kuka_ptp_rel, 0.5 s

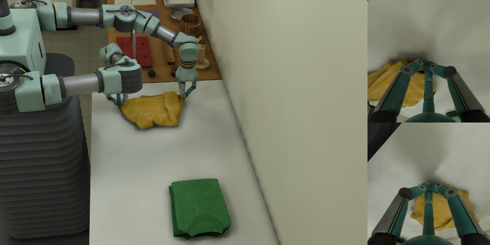R joints 87 -9 -110 97 -124 88 -122, 362 123 846, 6 -3 -100, 90 43 4, 1, tips 0 -8 148, 7 4 148, -8 4 147. L joints 86 11 -114 40 -91 82 2, 655 149 845, -1 -9 -100, 100 0 -1, 0, tips 0 3 147, 8 -4 149, -8 -5 148. Torso joints 380. Base. Camera 380 -1145 1995, 15 69 -71, 99 -15 6

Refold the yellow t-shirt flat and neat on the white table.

R: PTP_REL {A1 3.10, A2 1.66, A3 2.90, A4 4.18, A5 1.35, A6 2.95, A7 5.85}
R: GRIP(16.0)
L: PTP_REL {A1 3.41, A2 0.50, A3 0.23, A4 3.81, A5 -0.56, A6 0.37, A7 3.11}
L: GRIP(19.7)
